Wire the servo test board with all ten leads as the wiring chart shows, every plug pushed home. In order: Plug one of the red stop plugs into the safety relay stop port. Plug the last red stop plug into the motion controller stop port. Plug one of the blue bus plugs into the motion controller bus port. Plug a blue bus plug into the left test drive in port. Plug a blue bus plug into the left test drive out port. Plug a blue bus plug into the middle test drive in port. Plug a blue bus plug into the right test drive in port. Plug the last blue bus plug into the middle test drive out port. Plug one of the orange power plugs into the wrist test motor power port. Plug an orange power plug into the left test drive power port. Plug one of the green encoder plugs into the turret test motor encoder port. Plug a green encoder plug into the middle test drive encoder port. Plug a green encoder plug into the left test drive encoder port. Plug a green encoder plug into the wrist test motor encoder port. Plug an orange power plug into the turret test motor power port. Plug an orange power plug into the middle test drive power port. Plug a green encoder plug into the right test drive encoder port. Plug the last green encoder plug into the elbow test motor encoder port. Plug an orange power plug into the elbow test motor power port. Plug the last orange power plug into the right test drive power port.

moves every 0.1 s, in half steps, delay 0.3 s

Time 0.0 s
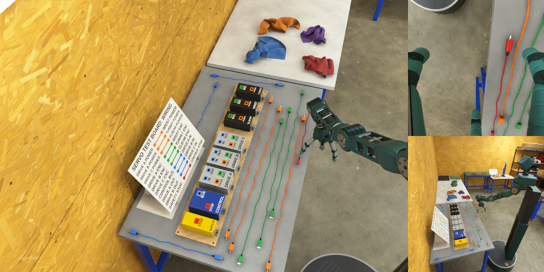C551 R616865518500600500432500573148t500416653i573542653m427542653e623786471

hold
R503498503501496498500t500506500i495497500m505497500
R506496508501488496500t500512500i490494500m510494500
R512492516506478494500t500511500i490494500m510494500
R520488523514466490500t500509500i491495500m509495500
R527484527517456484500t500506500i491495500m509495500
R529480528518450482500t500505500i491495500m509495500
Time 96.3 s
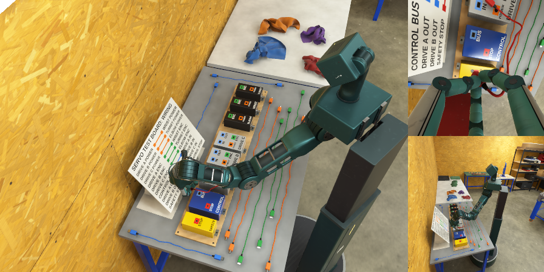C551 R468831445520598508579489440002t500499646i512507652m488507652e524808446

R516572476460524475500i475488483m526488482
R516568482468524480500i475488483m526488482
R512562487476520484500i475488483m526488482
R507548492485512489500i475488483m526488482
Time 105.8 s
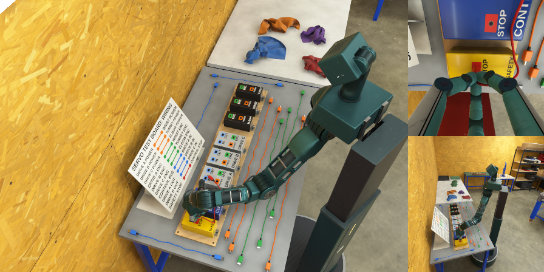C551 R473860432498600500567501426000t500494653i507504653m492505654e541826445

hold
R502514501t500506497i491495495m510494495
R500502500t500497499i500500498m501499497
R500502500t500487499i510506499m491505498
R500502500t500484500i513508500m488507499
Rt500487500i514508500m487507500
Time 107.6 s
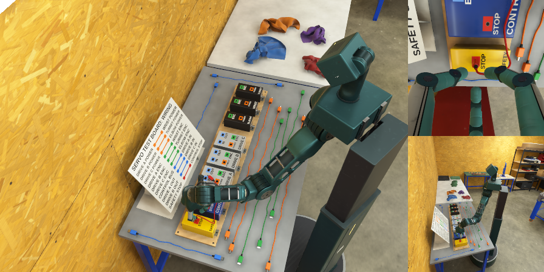C551 R473851431500600501567500426031t500476652i521512652m480512652e539823444

R515486532510504514500t500510496i488493495m512493495
R529482555520504525500t500502499i497499499m502499499
R540484575529506534500t500509497i489493495m511494495
R550496590536506538500t500496503i505503503m495503503
R557512601542502540500
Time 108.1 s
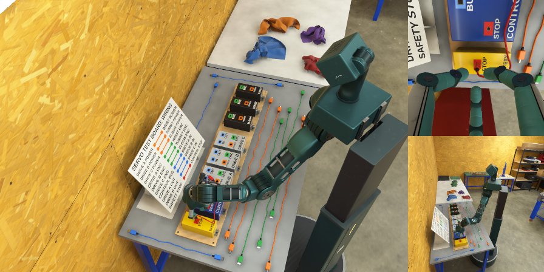C551 R474850435495600504566506425024t500480651i517510651m483510651e541825444

R560530604545498539500
R557542601546494535500
R551550587540490527500t500499500
R542548569532490518500
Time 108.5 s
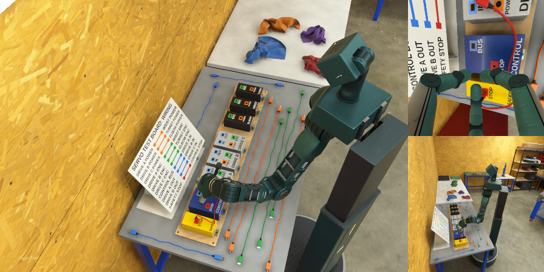C551 R483849453470591528558541429021t500480652i516509651m484509651e560838452

R530538547522494511500
R517526526513496506500
R505514510
hold
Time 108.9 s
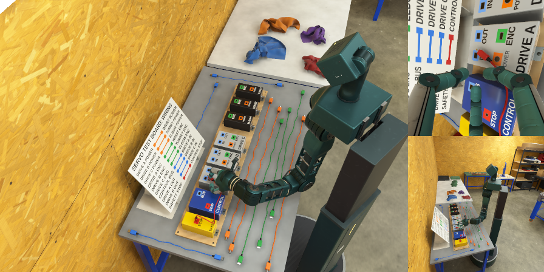C551 R493857473450572548550569448027t500478653i519511652m482511652e587846466

hold
hold
R496502505
R490508512
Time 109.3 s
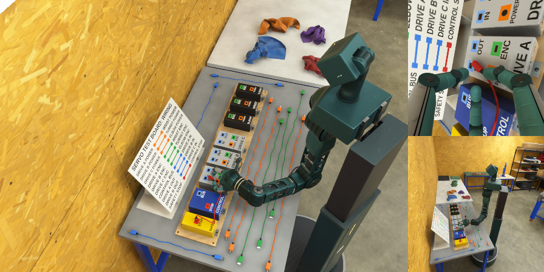C551 R495861476447568551549573453027t500478653i519511652m482511652e592846469

R483514520
R478520523
R479522521500502500500
R485520516
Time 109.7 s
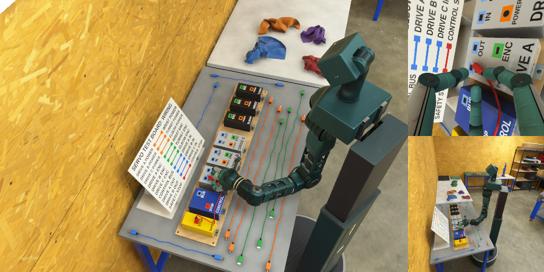C551 R494862478448568551549573453027t500478653i519511652m482511652e591846469

R491516510
R494510506t500503500i498499500m502499500
R497506503t500505500i496498500m504498500
R500504500t500505500
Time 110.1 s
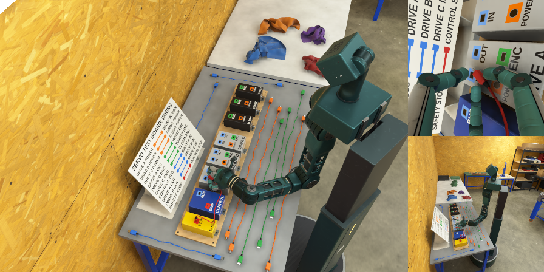C551 R490866482448568552548573452027t500478653i519511652m482511652e590846468

R500506500t500502499i497498499m503498499
R500506500t500508496i490494495m510494495
Rt500514493i483490490m517490490
Rt500517491i479488486m521488486
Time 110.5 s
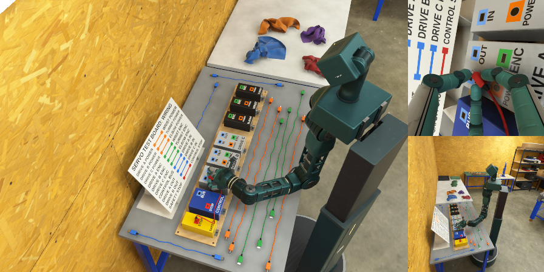C551 R490868483448568552548573452019t500483653i515509652m485509652e589846468

R500500500t500509495i482490489m518490489
Ri481489487m519489487
R500498500t500503499i479488486m521488486
R501492498
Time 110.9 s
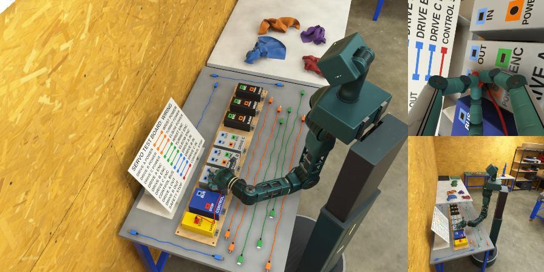C551 R489868483448568552548573452004t500497645i512507651m488507651e590846468

R503484497
R506474494
R509464492
R509458492m521489486
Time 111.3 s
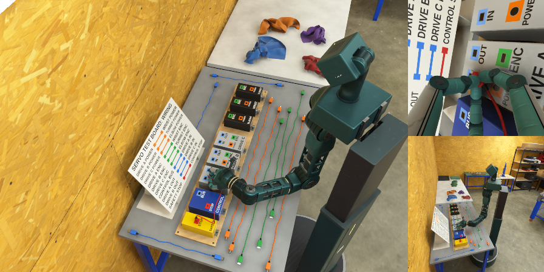C551 R490867482448568552548573452004t500497646i512507650m488507650e590846468

R509460492i479489486m521489486
R506468494i479489486m521489486
R504480495i479489486m521489486
R502490499i478489486m521489486
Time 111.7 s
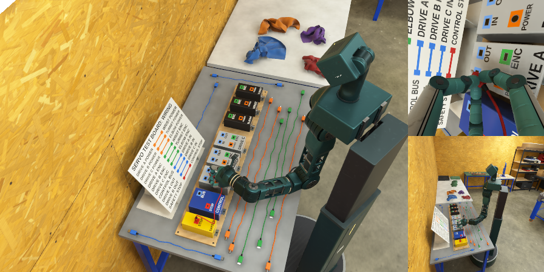C551 R491859481448568552548573452004t500497646i512507650m488507650e590846468

Ri478489486m522489486
R500500500i478489486m522489486
Ri478489486m522489486
R498498499499500498500i478489486m522489486
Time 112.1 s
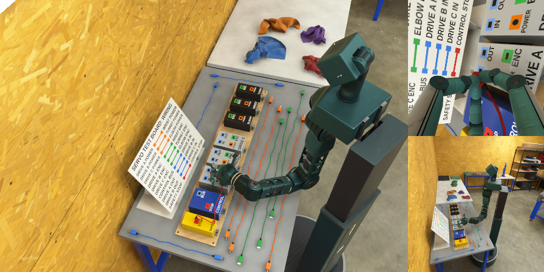C551 R492856480448568552548573452004t500497646i512507651m488507650e589846468

R494490492497502495500i478489486m522490486
R488478484494504492500i478490485m522490485
R476460470490506484500i478490485m522490485
R465444458486506477500i478490485m522490485
R456430447480506469500t500502499i478490486m522490486
